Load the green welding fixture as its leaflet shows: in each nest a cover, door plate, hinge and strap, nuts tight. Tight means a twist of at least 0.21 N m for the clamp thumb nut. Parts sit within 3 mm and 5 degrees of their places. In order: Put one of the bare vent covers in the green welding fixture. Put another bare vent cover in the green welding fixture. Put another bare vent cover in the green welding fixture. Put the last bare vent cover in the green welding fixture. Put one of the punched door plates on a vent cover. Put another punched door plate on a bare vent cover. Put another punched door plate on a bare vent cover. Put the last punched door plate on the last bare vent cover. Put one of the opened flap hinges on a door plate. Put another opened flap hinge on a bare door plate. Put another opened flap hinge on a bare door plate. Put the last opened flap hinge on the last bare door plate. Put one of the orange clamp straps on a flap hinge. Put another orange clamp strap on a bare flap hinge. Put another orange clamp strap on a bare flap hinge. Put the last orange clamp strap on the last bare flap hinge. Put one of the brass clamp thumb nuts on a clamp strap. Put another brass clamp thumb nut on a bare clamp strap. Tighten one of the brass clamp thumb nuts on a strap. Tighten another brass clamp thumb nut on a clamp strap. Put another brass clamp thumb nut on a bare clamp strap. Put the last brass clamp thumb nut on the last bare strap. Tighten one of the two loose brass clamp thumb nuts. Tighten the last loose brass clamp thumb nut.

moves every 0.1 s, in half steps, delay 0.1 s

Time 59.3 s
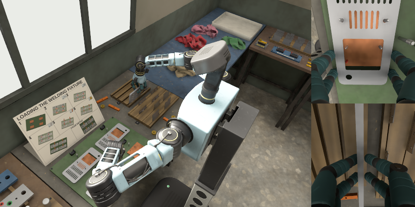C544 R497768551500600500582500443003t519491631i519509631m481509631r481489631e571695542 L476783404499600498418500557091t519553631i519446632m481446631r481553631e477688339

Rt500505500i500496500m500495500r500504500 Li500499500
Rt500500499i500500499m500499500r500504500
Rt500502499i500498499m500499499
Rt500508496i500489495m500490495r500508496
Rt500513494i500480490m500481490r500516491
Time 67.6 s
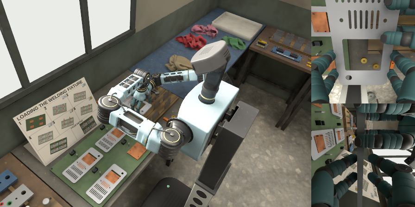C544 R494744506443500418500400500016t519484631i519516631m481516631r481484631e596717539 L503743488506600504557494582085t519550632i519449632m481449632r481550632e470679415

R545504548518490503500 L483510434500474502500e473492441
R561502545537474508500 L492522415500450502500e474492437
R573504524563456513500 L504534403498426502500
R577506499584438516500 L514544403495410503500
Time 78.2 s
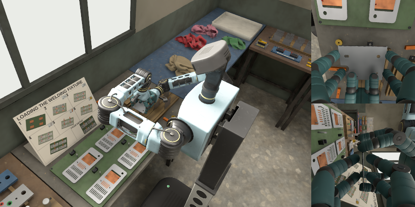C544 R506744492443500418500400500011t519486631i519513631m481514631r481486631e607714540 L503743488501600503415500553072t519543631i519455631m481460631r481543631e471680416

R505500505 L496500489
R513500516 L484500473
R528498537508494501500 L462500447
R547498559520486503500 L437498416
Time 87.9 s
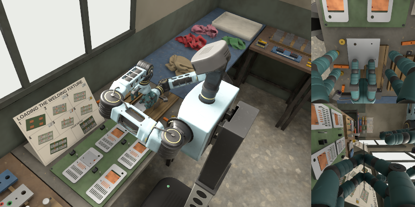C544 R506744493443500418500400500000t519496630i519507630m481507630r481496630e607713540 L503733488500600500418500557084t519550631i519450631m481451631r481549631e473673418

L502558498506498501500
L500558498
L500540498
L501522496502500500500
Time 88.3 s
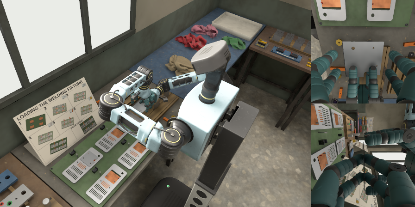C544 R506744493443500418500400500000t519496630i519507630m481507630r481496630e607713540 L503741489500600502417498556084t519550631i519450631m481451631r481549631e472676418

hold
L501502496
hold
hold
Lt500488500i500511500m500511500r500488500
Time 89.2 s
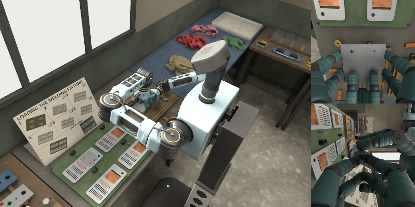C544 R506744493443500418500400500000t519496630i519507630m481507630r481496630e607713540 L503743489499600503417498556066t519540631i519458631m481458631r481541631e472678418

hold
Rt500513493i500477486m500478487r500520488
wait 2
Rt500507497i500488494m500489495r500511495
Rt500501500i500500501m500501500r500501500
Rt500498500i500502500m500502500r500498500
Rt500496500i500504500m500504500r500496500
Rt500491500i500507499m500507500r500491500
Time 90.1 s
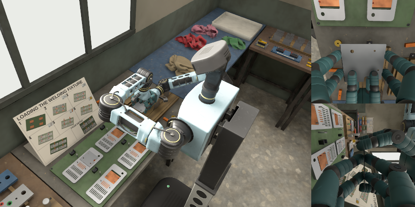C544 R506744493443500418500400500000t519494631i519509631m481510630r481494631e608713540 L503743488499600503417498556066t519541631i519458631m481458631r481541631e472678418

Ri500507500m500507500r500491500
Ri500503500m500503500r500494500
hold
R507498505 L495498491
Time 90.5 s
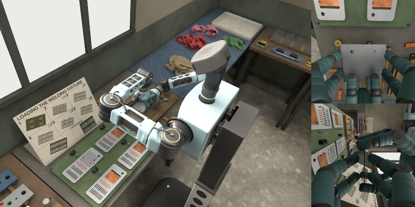C544 R506744493443500418500400500013t519486631i519515631m481516630r481486631e607713540 L503743488499600503417498556066t519541631i519458631m481458631r481541631e472678418

R517498521 L489498480
R530500541510492502500 L473504465500510500500
R543500560529478507500 L456512450500528500500
R548502567553462511500 L439524443500552500500
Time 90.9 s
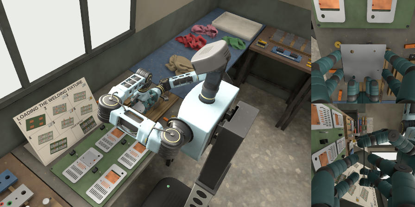C544 R508744495444501417500400499013t519485631i519515631m481515630r481485631e609712540 L502743487499600503418498557066t519541631i519458631m481458631r481541631e471677416

R546504563575446515500 L428536445500574500500
R544506554588436517500 L425546451500590502500
R539508547596430518500 L428550457498600502500
R537510543600428519500 L433552462498604502500
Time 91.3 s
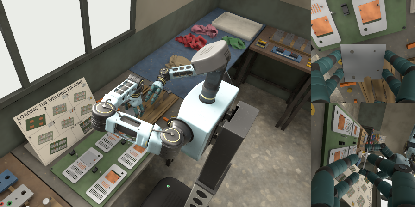C544 R515745505463525411511406469013t519485631i519515631m481515630r481485631e607705543 L492748479500600503440498580066t519541631i519458631m481458631r481541631e466680406

R534512538602428519500 L437556465500604502500
R534514536602428519500 L440560470500604502500
R533516534602428519500 L442564470500604502500
R533520532602428519500 L447574475500604502500
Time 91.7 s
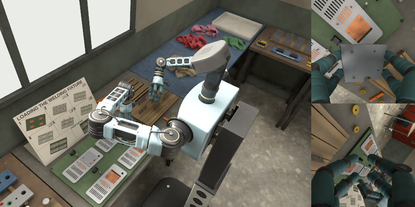C544 R522748511489567426537434435013t519485631i519515631m481515630r481485631e603699546 L481756474501600502491498600066t519541631i519458631m481458631r481541631e464684400

R535526530602428519500 L451586476502602502500
R534536528598430519500 L463592482502588500500
R531550523590436517500 L476588486502562502500
R522550516571450514500 L489568492502536502500
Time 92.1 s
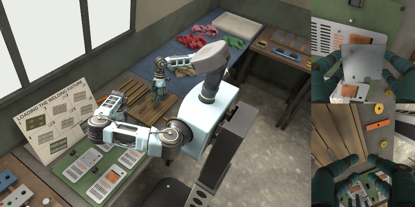C544 R528754518503597475570480432013t519485631i519515631m481515630r481485631e602695547 L473770471502600501547498588066t519541631i519458631m481458631r481541631e464691398

R513534508545468510500 L497542495502518502500
L500520498
hold
L502502498500500500500
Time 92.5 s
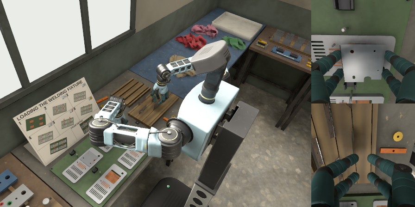C544 R530760520500600499582499442013t519485631i519515631m481515630r481485631e601695547 L472777470501600501557498582066t519541631i519458631m481458631r481541631e465693399

hold
hold
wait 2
R499506516 L500504498
R496514536 L501510496500500498500
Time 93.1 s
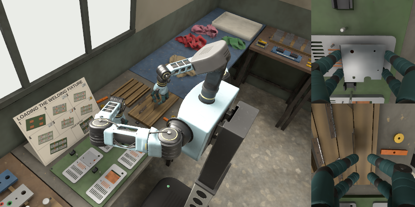C544 R530760520500600500582500443013t519485631i519515631m481515630r481485631e601695547 L472778470501600501557498582066t519541631i519458631m481458631r481541631e465694399

R494528546 L501516496
R494540546 L500520498
R497554530 L500516498
R499562516
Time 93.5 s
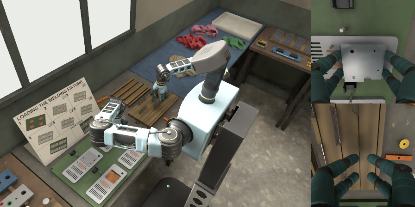C544 R530763526500600500582500443013t519485631i519515631m481515630r481485631e602696547 L472780470502600501557498582066t519541631i519458631m481458631r481541631e465695399

R499560506e490512498
R500552500e490512498 Le501496506
R500536500
hold
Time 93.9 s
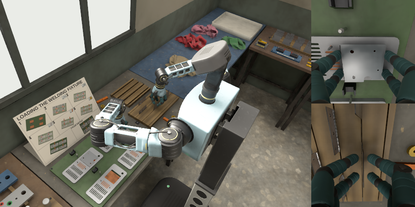C544 R529772528500600500582500443013t519485631i519515631m481515630r481485631e601698546 L472780470502600501557499582066t519541631i519458631m481458631r481541631e465695400

hold
hold
hold
hold
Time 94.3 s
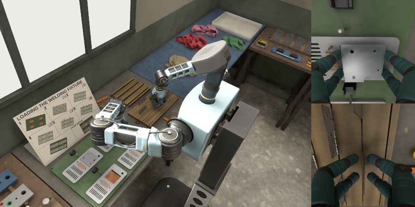C544 R529775528500600500582500443013t519485631i519515631m481515630r481485631e601699546 L472780470502600500557499582066t519541631i519458631m481458631r481541631e465694400

Rt500504500i500496500m500497500r500504500 Lt500499500i500501500m500501500r500498500
Lt500499500i500499500m500501500r500499500
Rt500504500i500496500m500497500r500504500 Lt500502500i500498500m500498500r500502500
Rt500504500i500496500m500497500r500504500 Lt500505500i500496500m500496500r500504500
Rt500504500i500496500m500497500r500504500 Lt500504500r500504500
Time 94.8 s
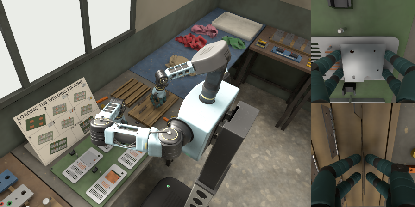C544 R529775528500600500582500443005t519490631i519511631m481512630r481489631e601699546 L472780470502600500557499582068t519542631i519458631m481458631r481542631e465694400

Rt500504500i500496500m500497500r500504500
Rt500504500i500496500m500497500r500504500 Li500496500m500497500
Rt500499500i500501500m500497501r500504500 Li500496500m500497500
Rt500499500m500497501r500501500 Li500496500m500497500
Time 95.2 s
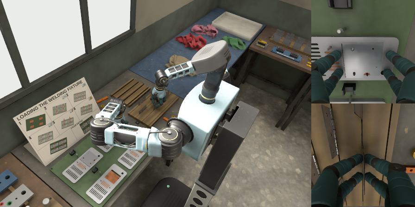C544 R529775528500600500582500443000t519493631i519508631m481509631r481493631e601699546 L472780470502600501557499582073t519545631i519456631m481455631r481545631e465694400

Rt500504499i500494498m500497499r500504498 Li500496500m500497500
Rt500510495i500485493m500488493r500513493 Lm500497500
Rt500515492i500477488m500480488r500521487 Lm500497500
Rt500515492i500477487m500479488r500523487
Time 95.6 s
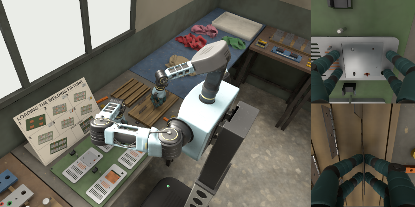C544 R529775528500600500582500443000t519495630i519507631m481507630r481495630e601699546 L472780470502600500557499582076t519545631i519453631m481454631r481545631e465694400

Ri500477487
Rr500521488 Li500498501
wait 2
R501470496498500500500 L501482496t500507500i500491500m500495500r500507500
R499442496492504499500 L501458496i500490500
R492414487470522495500 L502424498502490498500
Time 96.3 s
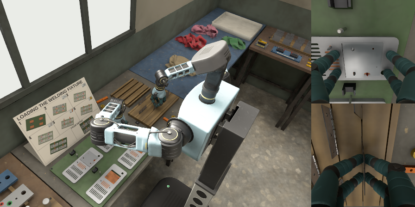C544 R529774528500600500582500443000t519495630i519507631m481507630r481495630e601698546 L472780470502600501557498582083t519549631i519449632m481450631r481548632e465693400

R484402475443542488500 L508398501502478500500i500499500
R476406463419558484500 L521386510500452500500i500502500
R467418454408566482500 L535384518498430500500
R464434449402568481500 L548394526498412500500
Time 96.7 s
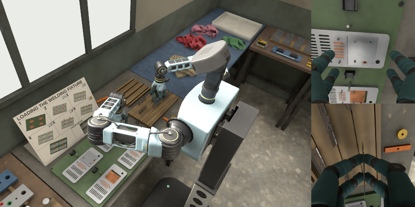C544 R528762525502598478572483432000t519495630i519506631m481507630r481495630e602696547 L473767471502600502549497587090t519552631i519445631m481448631r481552631e464688397

R462446447400570481500 L556406532498402500500i500501500
R463456445400572481500 L561418533498398502500
R463462441400572481500 L563426533498396500500
R462468439400572481500 L567430536498398500500
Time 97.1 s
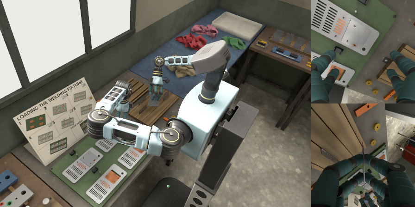C544 R522752516494574433543442431000t519495630i519506631m481507630r481495630e601698546 L480752475501600502502498600089t519552631i519447631m481448631r481552631e464682401

R460472434400572481500 L569434538498398500500e521466556
R455474428400572479500 L574434541498398500500e526462561
R453478419402572479500 L580434544498400500500
R450484414416562482500 L578438542498412500500
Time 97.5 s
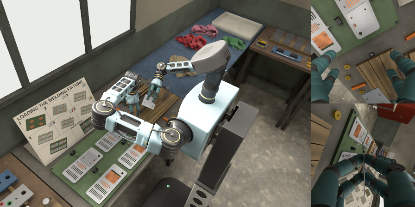C544 R515747506469534411515410460000t519495630i519506631m481507630r481495630e605705544 L491742481500600501451499587089t519552631i519447631m481448631r481552631e467676408

R451492417434550485500 L571446538498432500500
R464496437457532491500i500477486m500480489 L549464524498456498500
L528480513
R491500480
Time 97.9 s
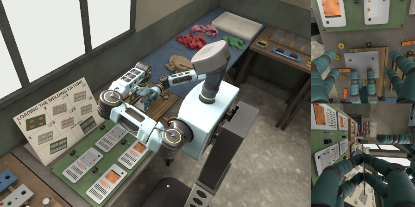C544 R507744494446503416501400495000t519495630i519506631m481507630r481495630e607712540 L502733487499600500420500560089t519552631i519447631m481448631r481552631e472672417

hold
hold
hold
L501500496
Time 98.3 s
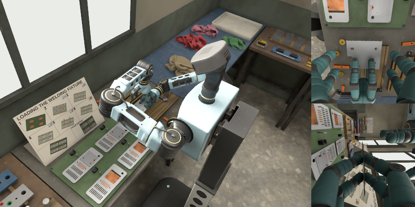C544 R506744492443500418500400500000t519495630i519506630m481507630r481495630e608714539 L503732488500600499418500557089t519552631i519447631m481448631r481552631e473671418

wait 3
L501500496
hold
hold
L498522498506500499500
L498544500511500498500
L498558500
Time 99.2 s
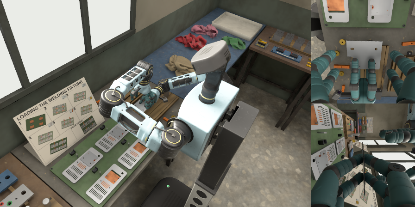C544 R506744492443500418500400500000t519495630i519506630m481507630r481495630e608714539 L503733488500600500418500557089t519552631i519447631m481448631r481552631e473672418

L500556500
L500540498504500499500
hold
hold
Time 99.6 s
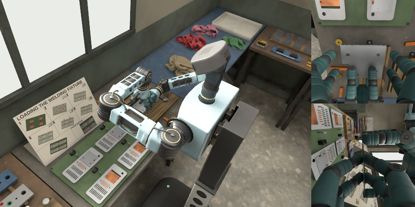C544 R506744492443500418500400500000t519495630i519506630m481507630r481495630e608714539 L503742489502600504418499557089t519552631i519447631m481448631r481552631e471676417

Ri500476485m500481489
hold
hold
Lt500489500i500511500m500511500r500489500
hold
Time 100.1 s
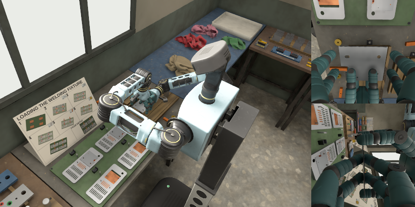C544 R506744492443500418500400500000t519495630i519506630m481507630r481495630e608714539 L503743489502600505418499557089t519552631i519447631m481448631r481552631e471677417

Lt500489500i500511500m500511500r500489500
Lt500501500i500504500m500504500r500496500
Li500498500m500504500r500502500
Lt500497500i500504500m500503500r500496500
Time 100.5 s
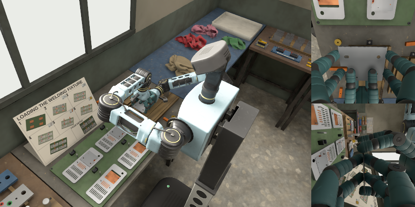C544 R506744492443500418500400500000t519495630i519506630m481507630r481495630e608714539 L503743489502600505418499557072t519544631i519455631m481459631r481543631e471677417

Lt500495500i500505500m500504500r500494500
hold
Li500505500
Lr500495500
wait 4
L502498498
hold
hold
Rm500482490r500520488
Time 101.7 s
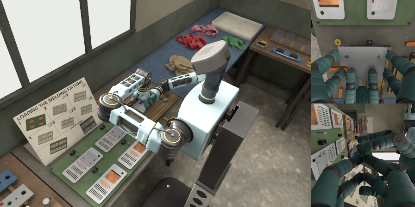C544 R506744492443500418500400500000t519495630i519506630m481507630r481495630e608714539 L503743489502600504418499557072t519543631i519455631m481460631r481543631e471677417

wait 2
Rt500507497i500487494m500490496r500511495
Rt500499500i500499500m500499500r500500501
Rt500498500i500502500m500502500r500498500
Rt500496500i500504500m500504500r500496500
Rt500493500i500507500m500507500r500492500
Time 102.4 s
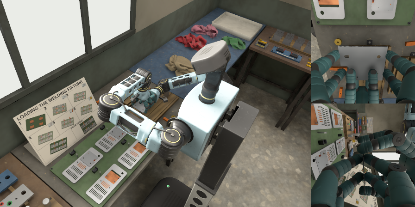C544 R506744492443500418500400500000t519493631i519508631m481509631r481493631e608714540 L503743489502600504418499557072t519543631i519455631m481460631r481543631e471677417

Rt500493500i500507500m500507500r500492500
Ri500504500m500504500 L501498496
Rm500501500
R503498505 L496498489
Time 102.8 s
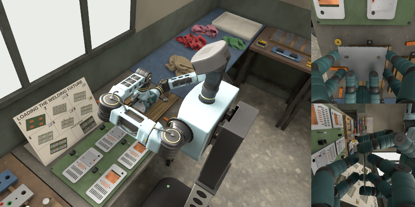C544 R506744492443500418500400500013t519486630i519515631m481515631r481486631e608714539 L503743489502600505418499557072t519543631i519455631m481460631r481543631e471677417

R511498516 L486498473
R525498535504498501500 L472498449
R539498555512492502500 L459498416
R551496571527480507500 L452500386498500500500
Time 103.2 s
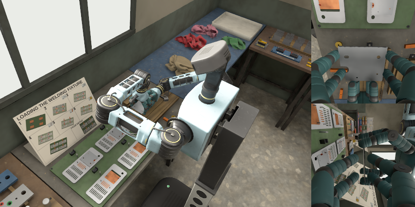C544 R508744495443501418500400499013t519485630i519515631m481515631r481485631e609713540 L500742485502600505418499557072t519543631i519455631m481460631r481543631e470676414

R561494585547466510500 L448502363
R564496590565452513500 L450504352
R562496590575444515500 L451506344496500501500
R559496583581440514500 L454510340
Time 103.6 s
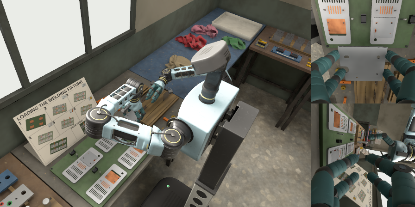C544 R517744508457519411507403476013t519485630i519515631m481515631r481485631e611707542 L492743465502600505418499557072t519543631i519455631m481460631r481543631e463676396

R556496578583440514500 L456514338e511504340
R554496574585440514500 L458520339496500501500
R553498570584440516500 L462526341
R551500567586438517500 L464534342496500501500
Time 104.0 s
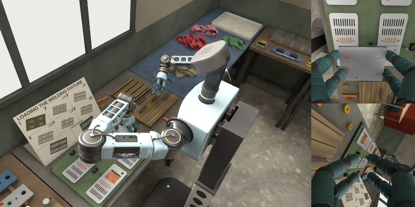C544 R527744521484558420530426440013t519485630i519515631m481515631r481485631e609698545 L484746439501600504418498557072t519543631i519455631m481460631r481543631e465677364

R551504567586438517500 L463542346
R553508568587438515500 L464554350494498501500
R555512568585440514500 L468568355
R559522571585440514500 L471588369
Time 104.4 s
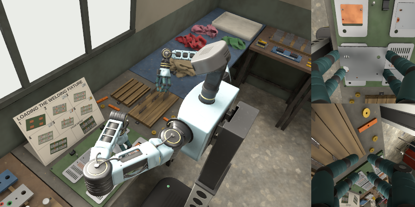C544 R536746532499587450556459428013t519485630i519515631m481515631r481485631e612693546 L478753416500600502418499557072t519543631i519455631m481460631r481543631e476682340

R561534573584440516500 L476608388496500501500
R554550566577444515500 L484618416
R542562550563454513500 L491614446
R527558531543468507500 L495590469
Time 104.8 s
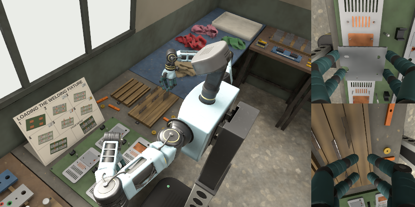C544 R544752542501599485576489435013t519485630i519515631m481515631r481485631e618690545 L474768403501600501417500556072t519543631i519455631m481460631r481543631e484685332

R514540514526482504500 L498556486
hold
hold
hold
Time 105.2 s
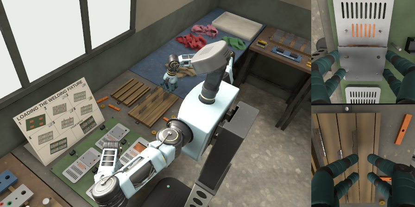C544 R546758545500600500582500443013t519485630i519515631m481515631r481485631e621690544 L474777400500600500418500557072t519543631i519455631m481460631r481543631e483687333

hold
R502500498
hold
hold
R504500499 L502498500
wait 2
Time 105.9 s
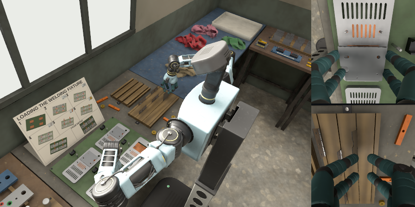C544 R546758545500600500582500443013t519485630i519515631m481515631r481485631e621690544 L474777400500600500418500557072t519543631i519455631m481460631r481543631e483687333

R502500500 L500500500
L500500500
hold
hold
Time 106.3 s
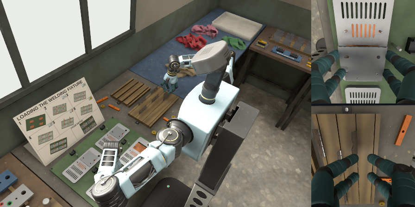C544 R546759545500600500582500443013t519485630i519515631m481515631r481485631e621690543 L474777400500600500418500557072t519543631i519455631m481460631r481543631e483687333

R497506518 L500504498
R494514535 L500510498500498502500
R492530545 L500518500
R493542541 L500522500
R495554530 L500518500
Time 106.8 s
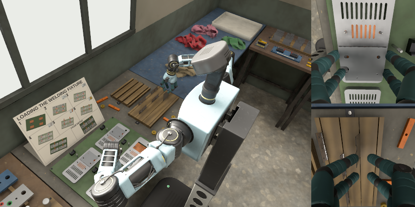C544 R545760549500600500582500443013t519485630i519515631m481515631r481485631e620691544 L473779400499600500417500556072t519543631i519455631m481460631r481543631e482687334

R499560516e483512503
R501560506 L502504498
R502552500
R502534498
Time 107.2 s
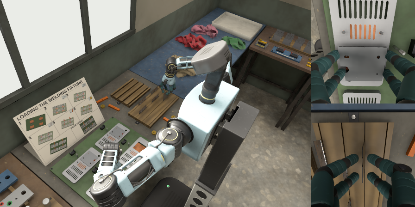C544 R545769553500600500582500443013t519485630i519515631m481515631r481485631e618693544 L473780401499600500417500556072t519543631i519455631m481460631r481543631e482688334

R500518498
hold
hold
hold
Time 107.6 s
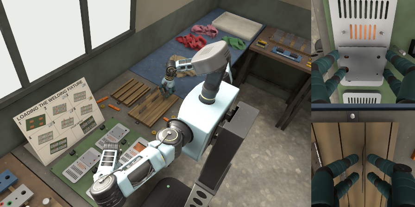C544 R545774553500600500582500443013t519485630i519515631m481515631r481485631e617694544 L473781401500600500417500556072t519543631i519455631m481460631r481543631e482688335

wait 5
R500498500t500504500i500495500m500496500r500504500 Lt500498500i500503500m500501500r500498500
Lt500499500i500499500m500499500r500499500
Ri500495500m500496500r500504500 Lt500502500i500498500m500498500r500502500
Rt500504500i500495500m500496500r500504500 Lt500505500i500496500m500496500r500504500
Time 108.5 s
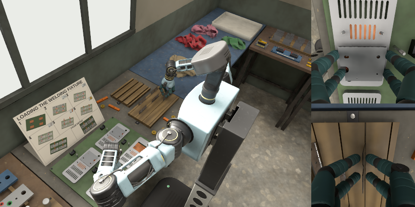C544 R544774553500600500582500443006t519489630i519511631m481512631r481488631e617694544 L473781401500600500417500556073t519543631i519454631m481460631r481543631e481688335

R502498498i500495500m500496500r500504500 Lt500505500i500496500m500495500r500505500
Rt500504500i500495500m500496500r500504500
Rt500504500i500500499m500496500r500504500 Lm500495500r500502500
Ri500501499m500496500r500504500 Lm500495500
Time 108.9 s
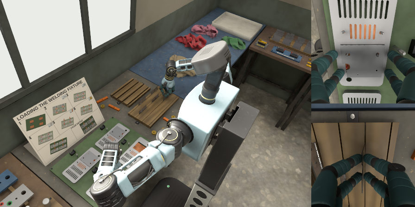C544 R545774553500600500582500443000t519492631i519508632m481508631r481492631e617694544 L473781401500600500417500556082t519548631i519450631m481458631r481548631e481688335

Rt500504498i500490495m500492496r500507496 Li500501500m500495501
Rt500509495i500480491m500483491r500515492 Li500502500m500495501
Rt500513492i500474486m500477486r500521487
R500498498i500477487 Li500501500m500496500
hold
